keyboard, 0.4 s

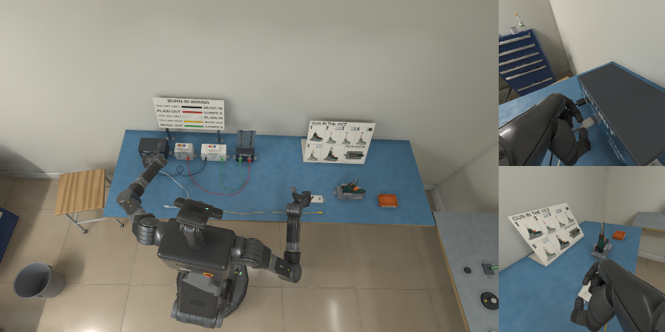R 369 1538 690, -17 76 62, 97 0 25, 14, tips 18 27 107, 17 67 108, 7 44 74, -10 41 66, -21 39 59. L -542 1674 963, 4 91 41, 100 0 -10, 4, tips 18 -33 107, 18 -59 108, 7 -45 63, -11 -43 56, -22 -41 51. Base. Camera 1710, 5 87 49, 100 -5 0

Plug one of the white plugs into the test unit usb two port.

L> f1 s10 x4 thumb -1 4 2 index -1 -4 3
